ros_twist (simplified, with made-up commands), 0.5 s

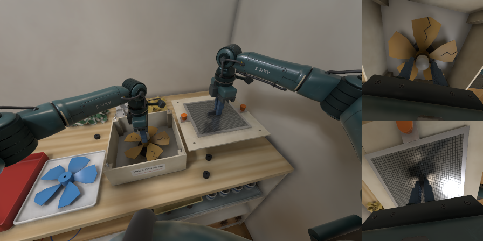R 534 -266 188, 0 0 -100, -100 -1 0, 9. L 550 36 101, 1 0 -100, -100 4 0, 44. Base. Camera 112 -19 533, 74 -17 -65, -22 -98 0

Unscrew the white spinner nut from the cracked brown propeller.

right_twist: {linear: {x: 0.000, y: 0.000, z: 0.000}, angular: {x: 0.00, y: 0.00, z: 0.00}}
right_gripper: {position: 0.000}
left_twist: {linear: {x: 0.001, y: 0.000, z: 0.001}, angular: {x: 0.00, y: 0.01, z: -2.24}}
left_gripper: {position: 0.044}
cmd_vel: {linear: {x: 0.000, y: 0.000}, angular: {z: 0.000}}
